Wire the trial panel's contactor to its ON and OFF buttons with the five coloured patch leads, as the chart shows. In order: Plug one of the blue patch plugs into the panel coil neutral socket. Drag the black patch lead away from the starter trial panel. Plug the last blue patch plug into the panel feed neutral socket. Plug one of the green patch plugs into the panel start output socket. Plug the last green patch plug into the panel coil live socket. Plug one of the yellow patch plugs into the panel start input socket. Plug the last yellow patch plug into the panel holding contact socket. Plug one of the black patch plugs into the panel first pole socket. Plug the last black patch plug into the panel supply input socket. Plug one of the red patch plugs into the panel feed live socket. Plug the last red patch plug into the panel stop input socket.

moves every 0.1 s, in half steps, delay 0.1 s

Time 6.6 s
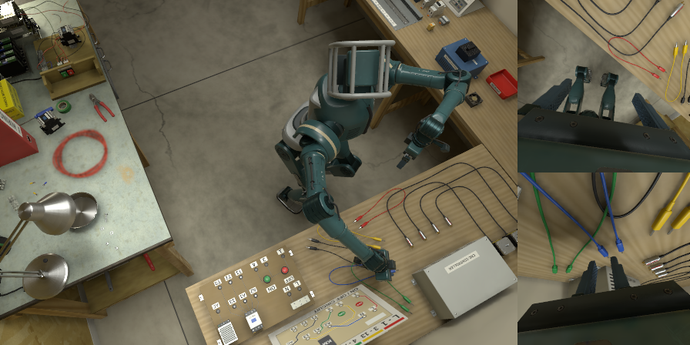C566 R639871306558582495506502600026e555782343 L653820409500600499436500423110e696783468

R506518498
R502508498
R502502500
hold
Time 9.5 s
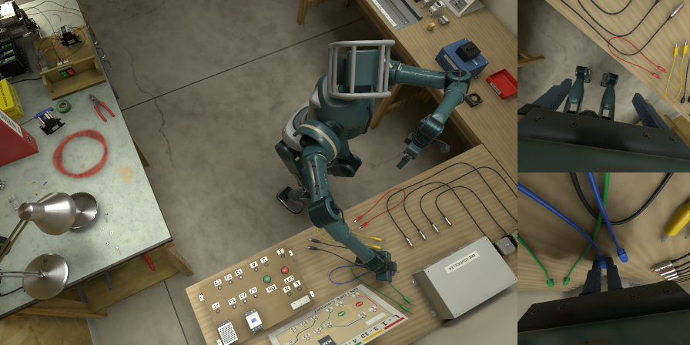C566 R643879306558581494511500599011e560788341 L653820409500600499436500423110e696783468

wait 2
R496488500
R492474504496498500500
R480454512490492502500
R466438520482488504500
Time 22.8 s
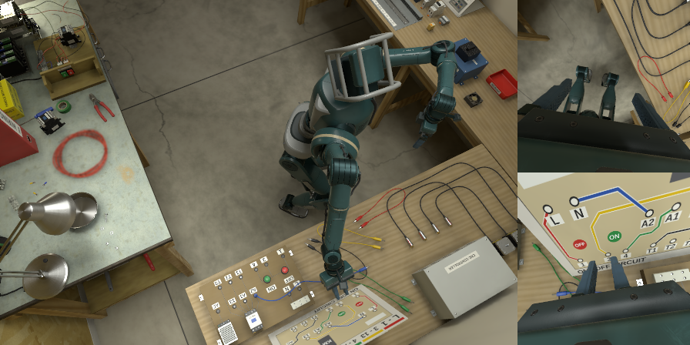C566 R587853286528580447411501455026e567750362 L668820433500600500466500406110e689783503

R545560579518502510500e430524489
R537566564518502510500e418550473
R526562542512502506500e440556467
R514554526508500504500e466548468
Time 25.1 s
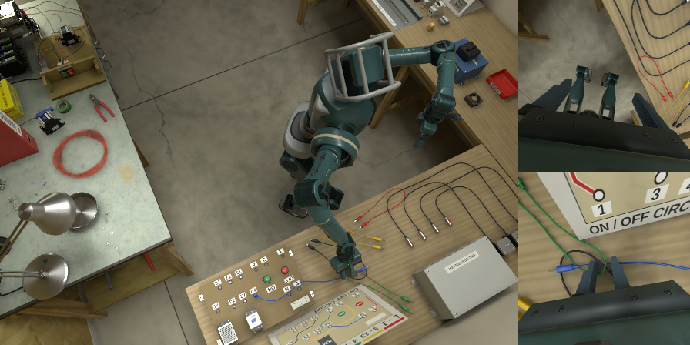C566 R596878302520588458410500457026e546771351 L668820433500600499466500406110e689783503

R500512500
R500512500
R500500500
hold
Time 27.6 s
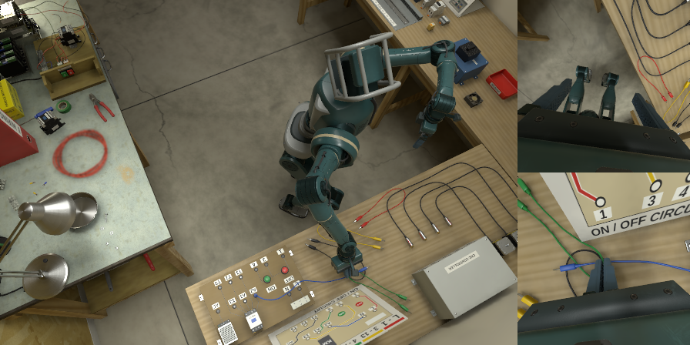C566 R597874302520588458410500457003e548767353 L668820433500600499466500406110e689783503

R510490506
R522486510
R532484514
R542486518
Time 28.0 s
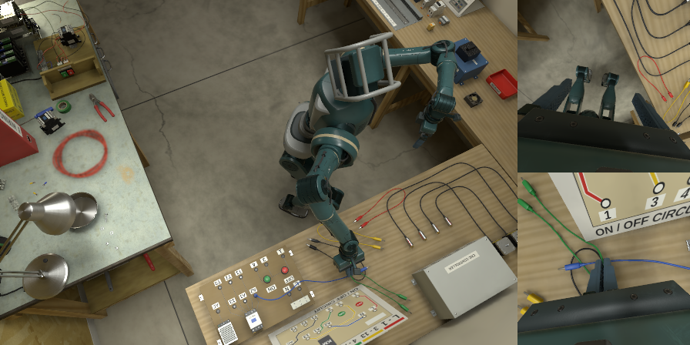C566 R600872304520588458410500457003e549766353 L668820433500600499466500406110e689783503

R550490523
R554494525
R556498525
R556502525
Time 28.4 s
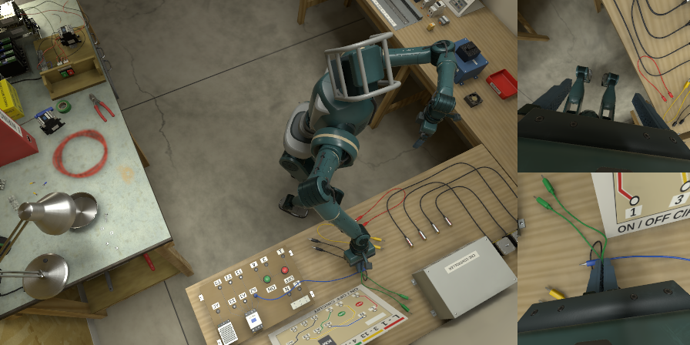C566 R611870309520588458410500457003e551769350 L668820433500600499466500406110e689783503

R556504523
R552510521
R550516519
R546522517
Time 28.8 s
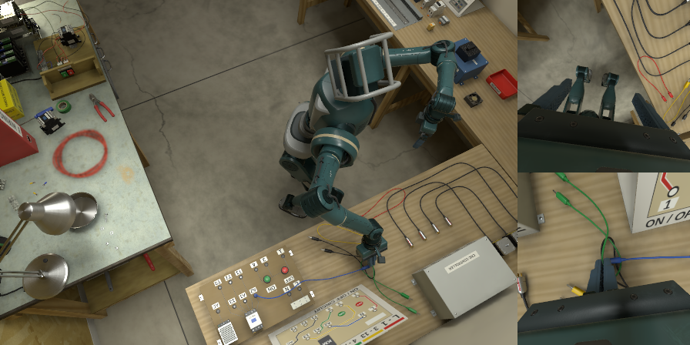C566 R623872314520588458410500457003e554778343 L668820433500600499466500406110e689783503

R538524512
R526518508
R516510506
R508504502
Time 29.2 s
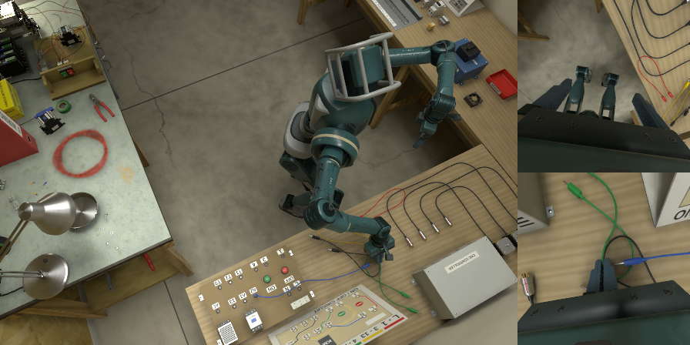C566 R630876316520588458410500457003e556787338 L668820433500600499466500406110e689783503

hold
hold
hold
hold
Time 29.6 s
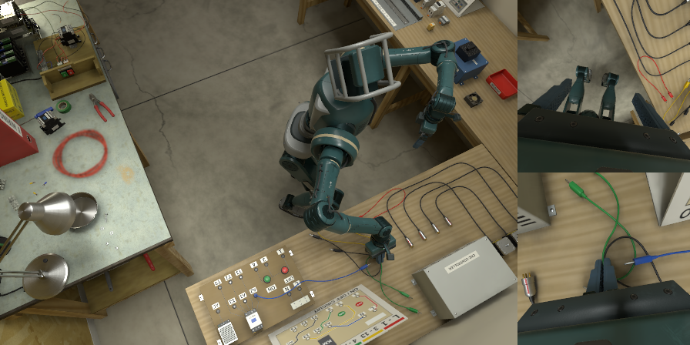C566 R631876316520588458410500457003e556788338 L668820433500600499466500406110e689783503

hold
hold
hold
hold
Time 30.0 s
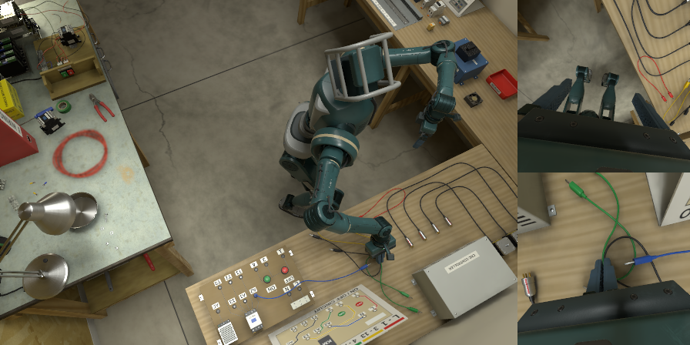C566 R631876316520588458410500457003e556787338 L668820433500600499466500406110e689783503

hold
R506506504
R510512506500500500523
R506510502
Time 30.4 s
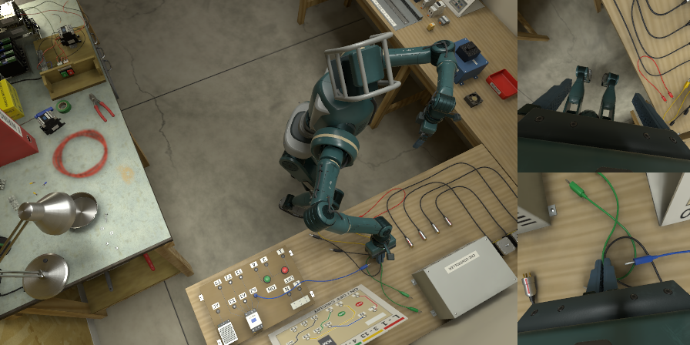C566 R632877317520588458410500457003e557789337 L668820433500600499466500406110e689783503

R502504500
hold
hold
hold
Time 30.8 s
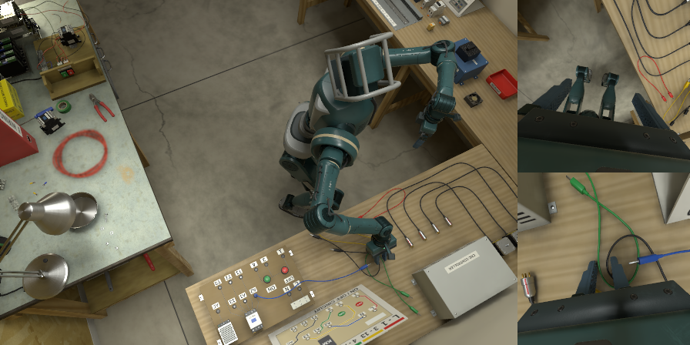C566 R632878317520588458410500457026e557791337 L668820433500600499466500406110e689783503

R500498500
R500486500
R500470500
R500460500
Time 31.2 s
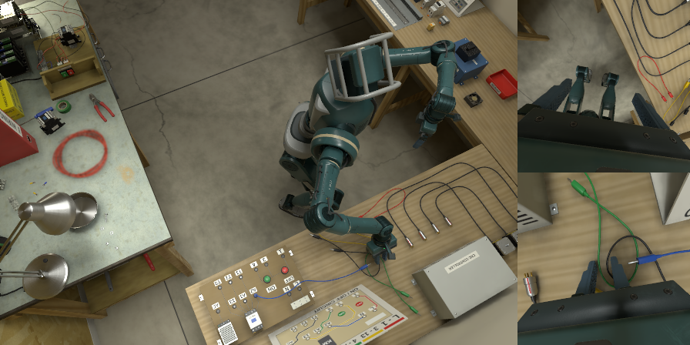C566 R632876317520588458410500457026e557790337 L668820433500600500466500406110e689783503

R500458502
R500472502
hold
R500500498
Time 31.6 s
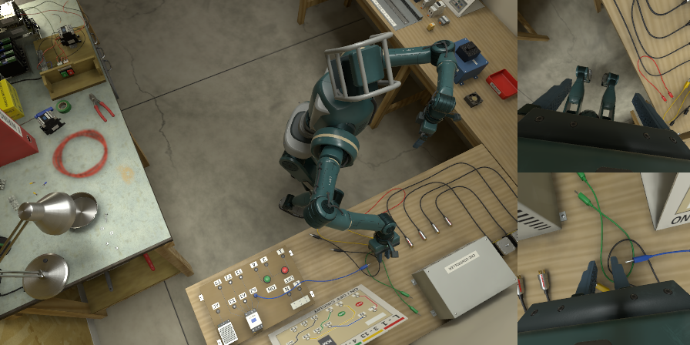C566 R632869317520588458410500457026e556783340 L668820433500600499466500406110e689783503

hold
hold
R500488500
R500470500
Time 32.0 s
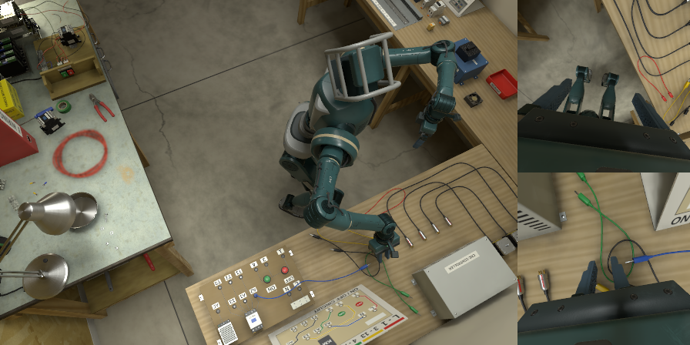C566 R632869317520588458410500457026e556783340 L668820433500600500466500406110e689783503

R500444500
R500422500
R500406502
R500400500
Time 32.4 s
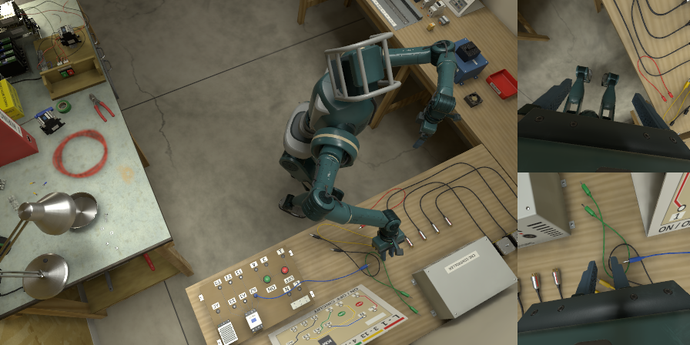C566 R632852317520588458410500457026e552773346 L668820433500600500466500406110e689783503

R500412500e484464532
R500432500e490474524
R500456500
R500478498
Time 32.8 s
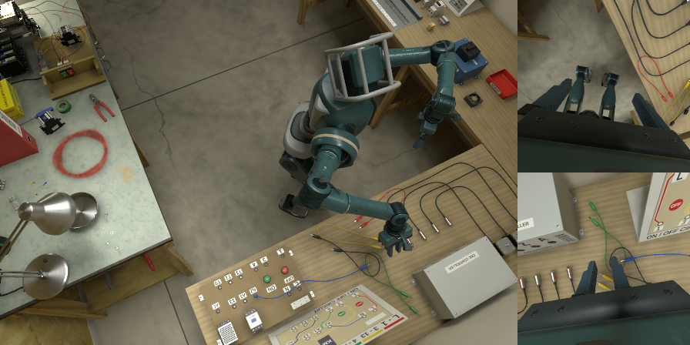C566 R632836317520588457410500457026e550768351 L668820433500600500466500406110e689783503

R500492498
R502498500
hold
hold
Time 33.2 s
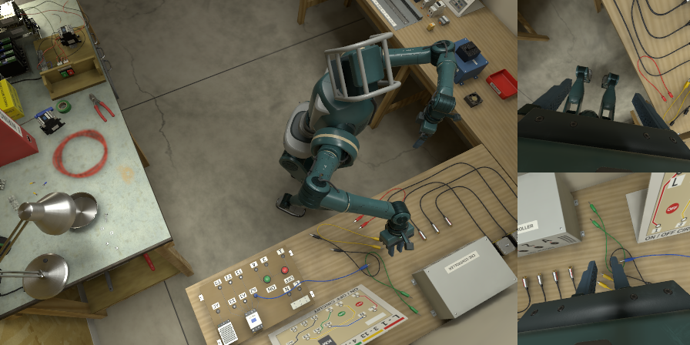C566 R633835317520588458410500457026e549767351 L668820433500600499466500406110e689783503

B499500500
B491498500
B478494500
B463490500
B453487500
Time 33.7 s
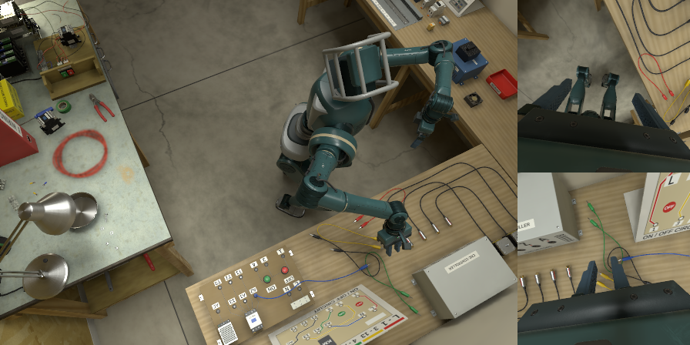C566 R626835318520588458410500457026e540767352 L661821434500600500466500406110e680783504

B448486500
B451487500
B459489500
B472493500
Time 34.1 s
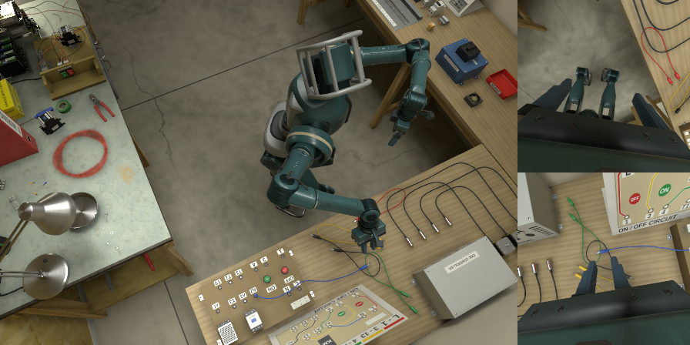C566 R605835320520588458410500457026e523767354 L640820436500600499466500406110e662783505

B487497500
hold
hold
hold
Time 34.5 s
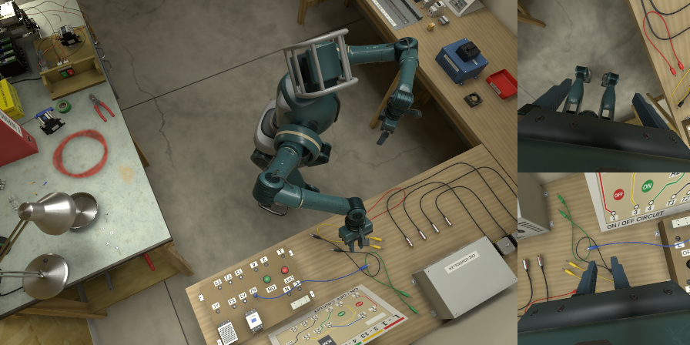C566 R598835321521588458410500457026e514767355 L633820437501600499466500406110e654783506

hold
hold
hold
R502504498504504496500
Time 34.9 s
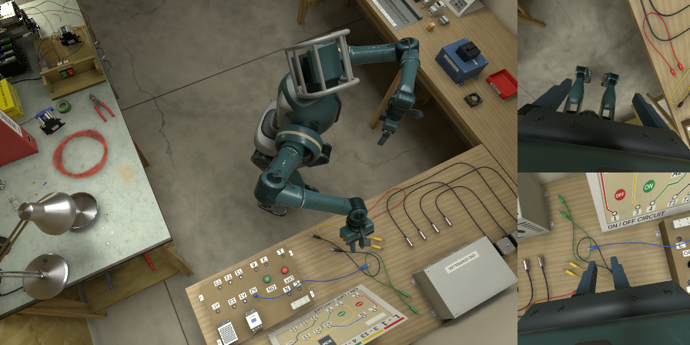C566 R598835320520588458410500457026e515767355 L633820437500600499466500406110e654783506

R504508496508508490500
R508514494514516484500
R510520492520524478500
R512526488528528474500
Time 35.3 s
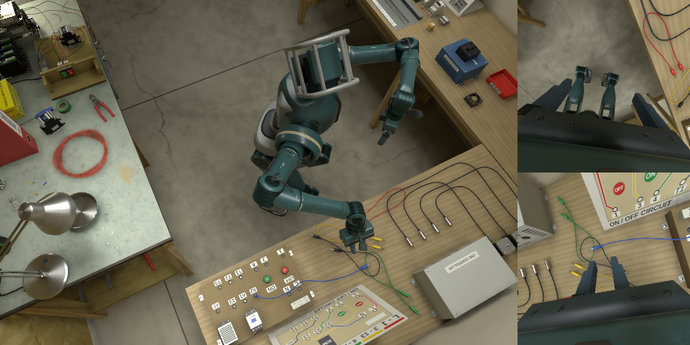C566 R600838319526590464406515469026e513771352 L633820437500600499466500406110e654783506

R514528486532532470500
R516530488534534472500
R516530488536534474500
R516530488538534476500
